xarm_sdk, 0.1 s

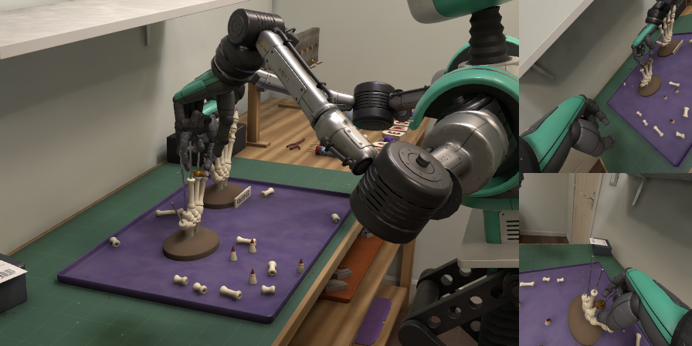R 606 14 172, -17 31 -93, 71 70 10, 14, tips 15 27 125, 15 67 126, 6 44 71, -10 40 64, -22 40 58. L 460 300 304, 0 -1 -100, -94 33 0, 10, tips 15 -29 125, 15 -65 126, 6 -43 74, -10 -41 66, -22 -39 60. Base. Camera -6 1385 644, 31 -90 -31, -94 -34 3
right.set_servo_cartesian([606.1, 13.9, 172.1, 173.6, -20.0, 136.7])
right.set_gripper_position(121)
right.move_thumb(15.3, 27.0, 124.5)
right.move_index(15.1, 67.1, 126.0)
right.move_middle(6.1, 44.1, 71.0)
right.move_ring(-10.0, 40.1, 64.4)
right.move_little(-21.7, 40.0, 58.0)
left.set_servo_cartesian([460.1, 299.7, 303.9, -179.9, -0.3, -109.4])
left.set_gripper_position(89)
left.move_thumb(15.1, -29.0, 124.6)
left.move_index(15.3, -64.7, 125.9)
left.move_middle(6.4, -43.4, 74.3)
left.move_ring(-10.3, -40.5, 65.8)
left.move_little(-21.5, -38.8, 59.7)
base.move(0.0, 0.0, 0.0)

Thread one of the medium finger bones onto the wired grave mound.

right.set_servo_cartesian([605.6, 6.3, 206.6, 174.4, -19.8, 134.5])
right.set_gripper_position(118)
right.move_thumb(15.1, 26.9, 124.5)
right.move_index(14.8, 66.6, 125.9)
right.move_middle(6.1, 44.1, 73.0)
right.move_ring(-10.0, 39.8, 65.8)
right.move_little(-21.6, 40.0, 58.5)
left.set_servo_cartesian([460.0, 299.7, 304.0, -179.9, -0.3, -109.4])
left.set_gripper_position(94)
left.move_thumb(15.5, -29.1, 124.5)
left.move_index(15.1, -64.5, 125.9)
left.move_middle(6.1, -43.1, 73.6)
left.move_ring(-10.4, -39.9, 65.6)
left.move_little(-20.7, -38.8, 59.8)
base.move(0.1, -0.1, 0.0)
